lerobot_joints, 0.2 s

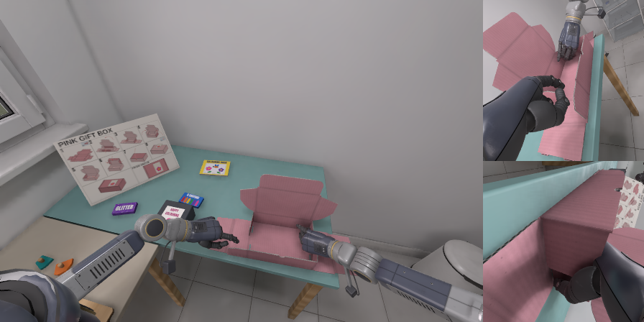R joints 61 65 -130 85 37 2 -47, 511 -178 750, 78 -4 -62, -6 99 -14, 0, tips 17 38 123, 21 50 126, 4 49 123, -12 47 120, -28 89 109. L joints 89 49 -111 105 83 -46 -54, 389 142 820, 12 -22 -97, -43 87 -25, 0, tips 32 -78 94, 29 -110 121, 5 -40 64, -10 -38 58, -22 -37 54. Torso joints 578. Base. Camera 112 16 1447, 74 13 -66, 17 -99 0
{"right_j1.pos": 61.2, "right_j2.pos": 64.8, "right_j3.pos": -129.5, "right_j4.pos": 85.1, "right_j5.pos": 37.3, "right_j6.pos": 2.2, "right_j7.pos": -47.1, "right_grip.pos": 0, "right_thumb_x.pos": 17.0, "right_thumb_y.pos": 38.3, "right_thumb_z.pos": 123.2, "right_index_x.pos": 20.6, "right_index_y.pos": 50.5, "right_index_z.pos": 125.6, "right_middle_x.pos": 3.6, "right_middle_y.pos": 48.7, "right_middle_z.pos": 123.4, "right_ring_x.pos": -11.6, "right_ring_y.pos": 47.0, "right_ring_z.pos": 119.8, "right_little_x.pos": -28.1, "right_little_y.pos": 88.7, "right_little_z.pos": 109.4, "left_j1.pos": 88.6, "left_j2.pos": 48.5, "left_j3.pos": -111.5, "left_j4.pos": 105.3, "left_j5.pos": 83.4, "left_j6.pos": -46.4, "left_j7.pos": -54.0, "left_grip.pos": 0, "left_thumb_x.pos": 32.2, "left_thumb_y.pos": -77.8, "left_thumb_z.pos": 94.4, "left_index_x.pos": 29.1, "left_index_y.pos": -109.7, "left_index_z.pos": 121.0, "left_middle_x.pos": 5.2, "left_middle_y.pos": -40.5, "left_middle_z.pos": 64.1, "left_ring_x.pos": -9.7, "left_ring_y.pos": -37.8, "left_ring_z.pos": 58.5, "left_little_x.pos": -22.3, "left_little_y.pos": -37.2, "left_little_z.pos": 54.2, "t1.pos": 577.6, "forward.pos": 0.0, "left.pos": 0.0, "turn_left.pos": 0.0}

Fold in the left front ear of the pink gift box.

{"right_j1.pos": 61.7, "right_j2.pos": 62.8, "right_j3.pos": -129.7, "right_j4.pos": 82.6, "right_j5.pos": 36.0, "right_j6.pos": 3.7, "right_j7.pos": -48.5, "right_grip.pos": 0, "right_thumb_x.pos": 20.5, "right_thumb_y.pos": 67.8, "right_thumb_z.pos": 108.5, "right_index_x.pos": 18.4, "right_index_y.pos": 30.2, "right_index_z.pos": 116.3, "right_middle_x.pos": 4.3, "right_middle_y.pos": 41.8, "right_middle_z.pos": 119.8, "right_ring_x.pos": -11.4, "right_ring_y.pos": 45.8, "right_ring_z.pos": 119.3, "right_little_x.pos": -27.0, "right_little_y.pos": 87.9, "right_little_z.pos": 109.9, "left_j1.pos": 98.4, "left_j2.pos": 46.6, "left_j3.pos": -115.8, "left_j4.pos": 98.0, "left_j5.pos": 99.2, "left_j6.pos": -51.3, "left_j7.pos": -80.3, "left_grip.pos": 0, "left_thumb_x.pos": 32.3, "left_thumb_y.pos": -78.5, "left_thumb_z.pos": 93.9, "left_index_x.pos": 29.2, "left_index_y.pos": -109.8, "left_index_z.pos": 121.0, "left_middle_x.pos": 5.2, "left_middle_y.pos": -40.5, "left_middle_z.pos": 64.0, "left_ring_x.pos": -9.7, "left_ring_y.pos": -37.3, "left_ring_z.pos": 58.8, "left_little_x.pos": -22.2, "left_little_y.pos": -37.2, "left_little_z.pos": 54.2, "t1.pos": 577.4, "forward.pos": 0.0, "left.pos": 0.0, "turn_left.pos": 0.0}
